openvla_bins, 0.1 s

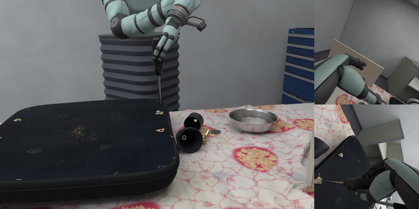R 8 -140 805, -44 83 35, -20 29 -94, 26, tips 13 20 104, 18 58 105, 3 59 105. L 408 -565 1033, -68 50 -53, -69 -21 69, 81, tips 13 10 103, 18 -89 104, 3 -89 105. Camera 354, -4 -96 -29

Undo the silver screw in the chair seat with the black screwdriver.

128 129 128 128 128 128 34 128 128 128 128 128 128 128 128 128 128 128 128 128 128 128 255 128 128 128 128 128 128 128 128 128
